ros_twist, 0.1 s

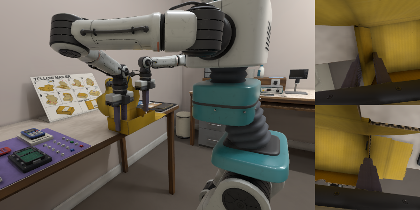R 489 -67 62, 5 0 -100, 4 -100 0, 0. L 473 138 26, 9 0 -100, 4 -100 0, 27. Base. Camera -99 615 300, 58 -78 -23, -81 -59 -4

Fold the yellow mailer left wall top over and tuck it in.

right_twist: {linear: {x: 0.000, y: 0.000, z: 0.000}, angular: {x: 0.00, y: 0.00, z: 0.00}}
right_gripper: {position: 0.000}
left_twist: {linear: {x: 0.004, y: 0.014, z: 0.004}, angular: {x: 0.00, y: 0.00, z: 0.00}}
left_gripper: {position: 0.000}
cmd_vel: {linear: {x: 0.000, y: 0.000}, angular: {z: 0.00}}
